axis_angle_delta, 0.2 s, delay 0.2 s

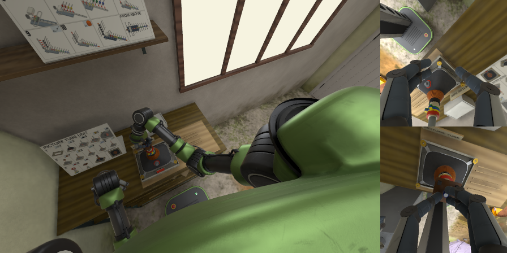R 486 81 1111, 0 0 -100, 36 -93 0, 5, tips 0 -11 145, 12 11 146, -12 11 147. L 349 271 1073, 0 -1 -100, 76 65 0, 46, tips 0 31 145, 12 -31 147, -12 -31 146. Base. Camera 95 -29 1820, 47 -23 -85, -43 -90 0

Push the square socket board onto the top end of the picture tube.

right position: 0.0 0.0 0.0; gripper: 1.6; thumb: 0.0 -0.6 0.0; index: 0.0 0.6 0.0; middle: 0.0 0.5 0.0
left position: 0.0 0.0 0.0; gripper: 4.6; thumb: 0.0 0.0 0.0; index: 0.0 0.0 0.0; middle: 0.0 -0.1 0.0
base: 0.0 0.0 0.0
